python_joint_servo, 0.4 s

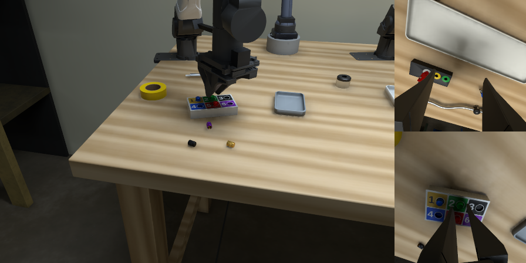R joints 16 26 92 63 90 -19, 387 -224 40, -1 -1 -100, -57 82 0, 21. L joints -1 21 81 74 87 -1, 399 296 112, 7 -5 -100, 2 100 -5, 75. Camera 1003 -233 331, -84 -4 -54, -3 100 -1
right.servo_j([0.272, 0.446, 1.602, 1.104, 1.574, -0.329])
right.gripper.move(0.021)
left.servo_j([-0.009, 0.363, 1.421, 1.290, 1.522, -0.022])
left.gripper.move(0.075)

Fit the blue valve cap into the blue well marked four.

right.servo_j([0.232, 0.430, 1.597, 1.117, 1.574, -0.372])
